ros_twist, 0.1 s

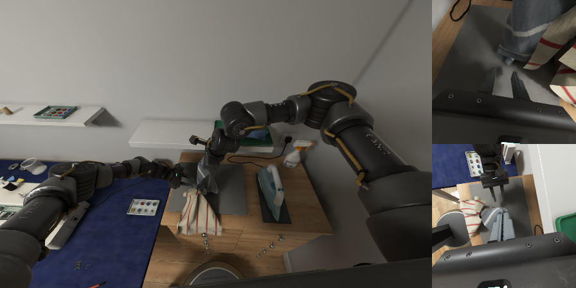R 512 12 1156, 31 36 -88, 95 -14 28, 2. L 561 95 920, -1 -75 -66, -98 15 -15, 33. Base. Head -5 45. Camera 131 -7 1645, 70 -6 -71, -9 -100 0

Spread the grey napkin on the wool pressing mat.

right_twist: {linear: {x: 0.000, y: 0.000, z: 0.000}, angular: {x: 0.00, y: 0.00, z: 0.00}}
right_gripper: {position: 0.003}
left_twist: {linear: {x: 0.000, y: 0.000, z: 0.000}, angular: {x: 0.00, y: 0.05, z: 0.00}}
left_gripper: {position: 0.030}
cmd_vel: {linear: {x: 0.000, y: 0.000}, angular: {z: 0.00}}
head: {pan: 0.00, tilt: 0.00}
